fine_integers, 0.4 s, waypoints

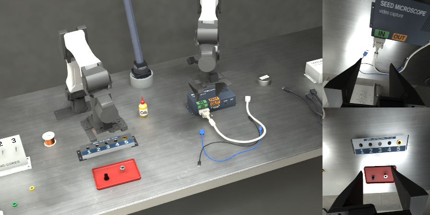R 396 -296 115, -2 1 -100, -5 100 1, 75. L 371 116 117, 20 -2 -98, 10 100 0, 75. Camera 1595 -542 1075, -76 29 -59, 40 91 -6
39630,-29564,11491,815,-31215,-118,7500,37120,11635,11742,1431,29369,-134,7500

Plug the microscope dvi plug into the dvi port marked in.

39632,-29558,11493,818,-31216,-118,7500,37193,11674,11898,1430,29454,-66,7500
